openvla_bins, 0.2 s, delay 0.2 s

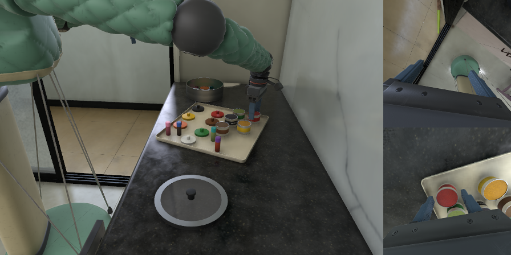R 255 -60 1107, -1 88 48, -49 41 -77, 66. L -309 -466 1438, -1 88 47, 24 46 -85, 110. Base. Camera 515, 0 -88 -47

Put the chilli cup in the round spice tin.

128 128 128 128 128 128 152 128 128 128 128 128 128 255 128 128 128
